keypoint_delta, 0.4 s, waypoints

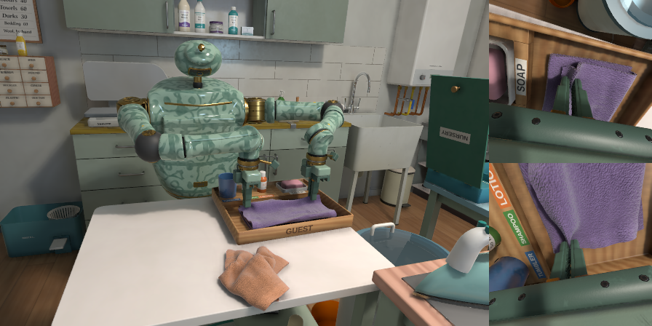R 23 444 899, 0 100 -1, 31 -1 -95, 4. L 251 445 971, 1 100 0, 32 -1 -95, 6. Base. Camera 495, 1 32 95, 100 -4 0

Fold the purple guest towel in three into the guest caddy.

R497510508501499496499499505 L497510508502499496499499504 B500500500
